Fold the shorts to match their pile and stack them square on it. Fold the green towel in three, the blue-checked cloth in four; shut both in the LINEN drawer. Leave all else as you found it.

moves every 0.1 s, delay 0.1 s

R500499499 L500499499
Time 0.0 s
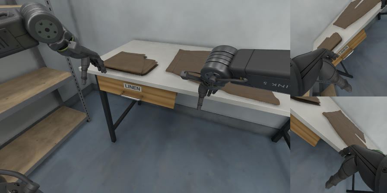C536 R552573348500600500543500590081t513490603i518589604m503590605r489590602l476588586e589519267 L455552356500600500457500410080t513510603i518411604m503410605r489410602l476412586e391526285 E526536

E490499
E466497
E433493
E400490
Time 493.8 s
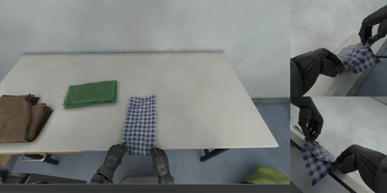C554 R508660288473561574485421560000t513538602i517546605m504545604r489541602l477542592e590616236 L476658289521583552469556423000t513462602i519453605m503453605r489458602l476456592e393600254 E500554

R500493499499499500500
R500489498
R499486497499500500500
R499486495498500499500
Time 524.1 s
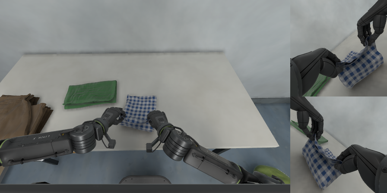C554 R505632316476593528476466591000t512536603i517546606m503544605r489540603l477541592e590615252 L474631318526593527470534411000t514463602i518451605m503451604r489456602l477453592e385584263 E500554

R502489528485498497500i500487495 L502490526486502505500i499511496
R501493528486498496500 L502494527486502505500t501487494
R501498528486498496500 L502498527486502505500m500504498
R501503529487498496500e493485537 L502503527487502506500
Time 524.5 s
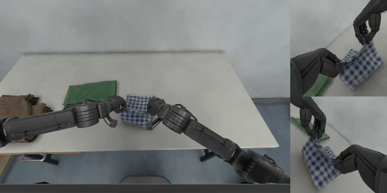C554 R505628325480597511471484594000t514536603i519546606m503544605r489539603l477541592e586613267 L474628327520597510466517407000t514463602i518451605m504452605r489456602l477454592e388579273 E500554

R501507529487498496500i497487495e496480538 L502507527487502506500
R502511529487498496500t501517492e498477538 L502511527487502506500
R503513529487498496500e496476536 L502513527487502505500r500501500
R503515528487498496500e494476533 L502515527487502505500i499512496
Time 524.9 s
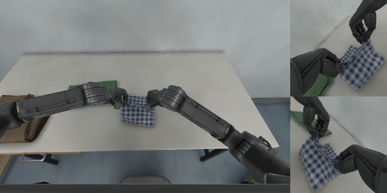C554 R505630335486599494468501595000t514536603i519546606m503543604r489539603l477541592e584606280 L475630337514599493463499407000t514463602i518451605m503452604r489456602l477454592e393577283 E500554

R502516528487498496500e491476531 L502516526488502505500
R502517527488498497500e489477529 L502517525489502505500
R502517526489498497500e488479526 L502518524490502505500m500504498l500501500
R502518524492499497500e488481523 L502518523492502504500
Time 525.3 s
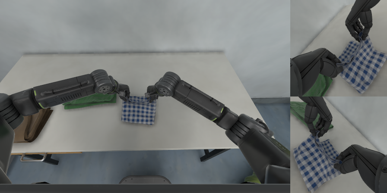C554 R506636344491597478466518592000t513536603i519546606m503543604r489539603l477541592e581598290 L475636345508597477461482410000t514463602i517451605m503452604r489456602l477454592e401576291 E500554

R502519523494499498500e486483520 L502519522494501503500
R503520522495499498500e483488516 L501520521495501503500
R503521522495499498500 L501521520495501503500
R502523521495499498500 L500523519495501503500
